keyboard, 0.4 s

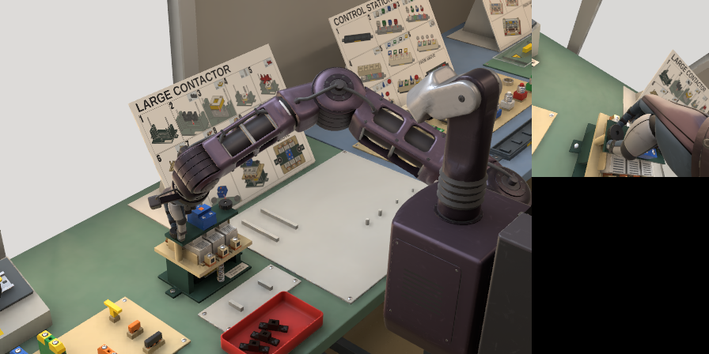R -168 849 1207, 0 100 -1, -44 1 90, 12, tips 13 21 104, 13 55 105, 5 38 53, -8 36 47, -18 35 43. Base. Camera 979, 0 52 85, 100 1 0

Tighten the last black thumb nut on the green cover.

> r1 q33 z4 thumb 0 -9 2 index -1 8 2 ring 0 -1 0
